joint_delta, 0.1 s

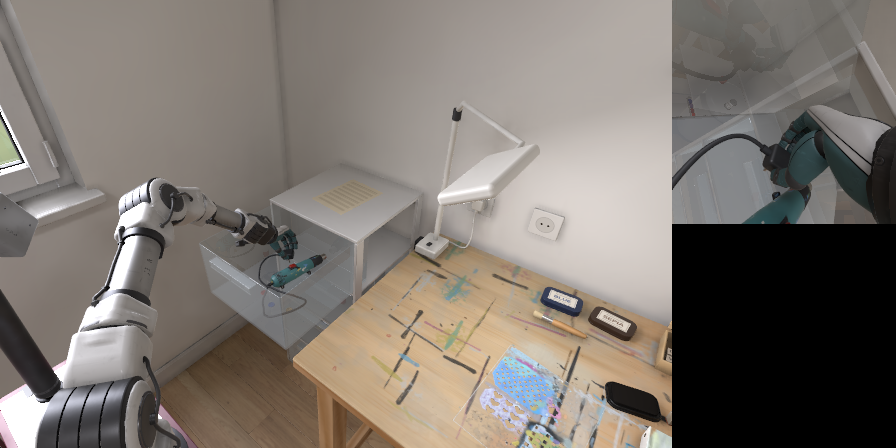R joints -52 71 -31 73 -25 -1 35, 977 305 57, 29 -26 -92, 82 56 10, 31, tips 15 23 124, 21 68 126, 4 70 125, -13 64 122. Camera 263 -531 902, 63 54 -56, 65 -76 0

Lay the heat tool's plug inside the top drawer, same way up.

R548537540408489541484485t503520495i498487496m500494498r500500500
